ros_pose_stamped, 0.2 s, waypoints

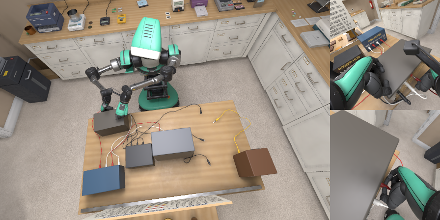R 540 -365 30, 23 31 -92, 11 -95 -29, 1, tips 18 35 106, 19 56 108, 6 46 62, -11 43 56, -22 42 51. L 605 -261 136, -10 -34 -94, -96 27 0, 14, tips 17 -26 106, 17 -67 107, 6 -43 74, -10 -40 66, -21 -39 60. Base. Camera 1073 79 1110, -43 0 -90, 10 99 -5
right_pose: {position: {x: 0.5403, y: -0.3648, z: 0.0296}, orientation: {x: -0.980, y: -0.035, z: -0.121, w: 0.152}}
right_gripper: {position: 0.0009}
right_thumb: {thumb_x: 0.0175, thumb_y: 0.0347, thumb_z: 0.1061}
right_index: {index_x: 0.0186, index_y: 0.0558, index_z: 0.1080}
right_middle: {middle_x: 0.0064, middle_y: 0.0456, middle_z: 0.0619}
right_ring: {ring_x: -0.0106, ring_y: 0.0435, ring_z: 0.0560}
right_little: {little_x: -0.0221, little_y: 0.0417, little_z: 0.0507}
left_pose: {position: {x: 0.6050, y: -0.2615, z: 0.1356}, orientation: {x: 0.596, y: -0.783, z: 0.106, w: 0.143}}
left_gripper: {position: 0.0136}
left_thumb: {thumb_x: 0.0174, thumb_y: -0.0265, thumb_z: 0.1058}
left_index: {index_x: 0.0173, index_y: -0.0669, index_z: 0.1074}
left_middle: {middle_x: 0.0063, middle_y: -0.0433, middle_z: 0.0745}
left_ring: {ring_x: -0.0099, ring_y: -0.0401, ring_z: 0.0665}
left_little: {little_x: -0.0215, little_y: -0.0389, little_z: 0.0598}
base: {forward: 0.0000, left: 0.0000, turn_left: 0.000}

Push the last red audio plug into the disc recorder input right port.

right_pose: {position: {x: 0.5411, y: -0.3648, z: 0.0285}, orientation: {x: -0.981, y: -0.035, z: -0.119, w: 0.152}}
right_gripper: {position: 0.0000}
right_thumb: {thumb_x: 0.0193, thumb_y: 0.0526, thumb_z: 0.0961}
right_index: {index_x: 0.0226, index_y: 0.0378, index_z: 0.0940}
right_middle: {middle_x: 0.0065, middle_y: 0.0456, middle_z: 0.0620}
right_ring: {ring_x: -0.0107, ring_y: 0.0435, ring_z: 0.0560}
right_little: {little_x: -0.0222, little_y: 0.0417, little_z: 0.0507}
left_pose: {position: {x: 0.6049, y: -0.2614, z: 0.1250}, orientation: {x: 0.597, y: -0.783, z: 0.101, w: 0.143}}
left_gripper: {position: 0.0072}
left_thumb: {thumb_x: 0.0174, thumb_y: -0.0315, thumb_z: 0.1048}
left_index: {index_x: 0.0183, index_y: -0.0609, index_z: 0.1054}
left_middle: {middle_x: 0.0063, middle_y: -0.0433, middle_z: 0.0716}
left_ring: {ring_x: -0.0099, ring_y: -0.0401, ring_z: 0.0636}
left_little: {little_x: -0.0205, little_y: -0.0389, little_z: 0.0568}
base: {forward: -0.0001, left: 0.0001, turn_left: 0.000}
